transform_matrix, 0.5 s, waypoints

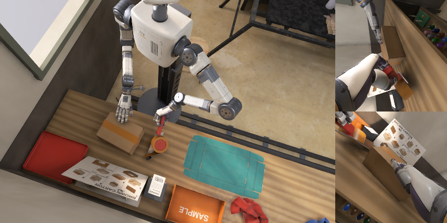R 394 14 876, 27 16 -95, 83 47 31, 28, tips 55 104 74, 26 141 101, 4 154 102, -18 145 98, -40 123 85. L 329 250 927, 62 36 -70, -51 86 -1, 15, tips 20 -29 124, 18 -61 125, 4 -59 124, -11 -48 119, -28 -56 109. Base. Camera 708 497 2241, -33 -19 -92, -61 79 6
right matrix: -0.497 0.826 0.265 0.394 0.868 0.472 0.156 0.014 0.004 0.308 -0.951 0.876; gripper: 0.028; thumb: 0.055 0.104 0.074; index: 0.026 0.141 0.101; middle: 0.004 0.154 0.102; ring: -0.018 0.145 0.098; little: -0.040 0.123 0.085
left matrix: -0.596 -0.508 0.622 0.329 -0.359 0.861 0.359 0.250 -0.718 -0.010 -0.696 0.927; gripper: 0.015; thumb: 0.020 -0.029 0.124; index: 0.018 -0.061 0.125; middle: 0.004 -0.059 0.124; ring: -0.011 -0.048 0.119; little: -0.028 -0.056 0.109
base: 0.000 0.000 0.000

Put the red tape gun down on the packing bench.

right matrix: -0.497 0.826 0.264 0.395 0.868 0.472 0.156 0.014 0.004 0.307 -0.952 0.875; index: 0.026 0.143 0.097; middle: 0.004 0.153 0.103; little: -0.040 0.122 0.085
left matrix: -0.611 -0.512 0.604 0.316 -0.359 0.859 0.365 0.243 -0.706 0.006 -0.708 0.849; gripper: 0.000; thumb: 0.017 -0.067 0.106; index: 0.020 -0.034 0.112; middle: 0.004 -0.049 0.120; ring: -0.012 -0.052 0.120
